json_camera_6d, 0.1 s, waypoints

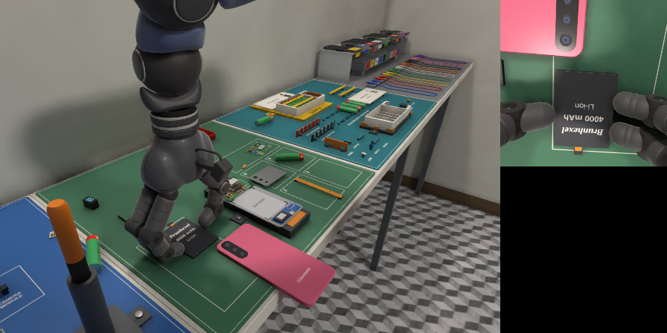R -97 107 509, 0 87 49, -61 38 -69, 50, tips 0 -37 162, 15 35 163, -15 35 163. Base. Camera 349, 1 -87 -49
{"arm": {"position": [-0.097, 0.107, 0.509], "rotation": [0.791, 0.302, -0.532, -0.612, 0.385, -0.691], "gripper": 0.050, "thumb": [0.000, -0.037, 0.162], "index": [0.015, 0.035, 0.163], "middle": [-0.015, 0.035, 0.163]}, "base": [0.000, 0.000, 0.000]}

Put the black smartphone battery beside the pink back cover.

{"arm": {"position": [-0.097, 0.098, 0.504], "rotation": [0.791, 0.302, -0.532, -0.612, 0.387, -0.690], "gripper": 0.051, "thumb": [0.000, -0.037, 0.162], "index": [0.015, 0.036, 0.165], "middle": [-0.015, 0.036, 0.165]}, "base": [0.000, 0.001, 0.000]}
